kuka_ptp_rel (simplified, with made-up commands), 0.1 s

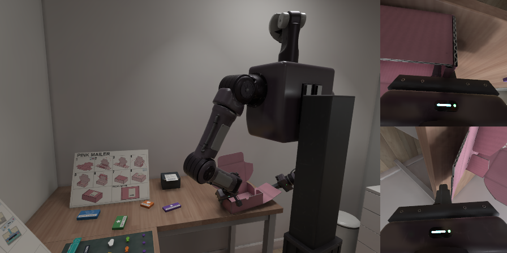R joints 10 66 -89 86 30 15 111, 318 -286 43, 60 52 -61, 7 72 69, 0. L joints 3 29 -72 90 26 -42 51, 355 46 23, 56 -15 -82, 10 99 -11, 9. Torso joints 932. Base. Camera -472 677 602, 88 -45 -15, -45 -89 2

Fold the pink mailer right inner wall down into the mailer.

R: PTP_REL {A1 1.16, A2 0.71, A3 0.34, A4 0.49, A5 -2.22, A6 3.67, A7 1.31}
L: PTP_REL {A1 0.64, A2 -1.19, A3 -1.09, A4 -0.86, A5 2.06, A6 -1.74, A7 -1.95}
L: GRIP(6.7)
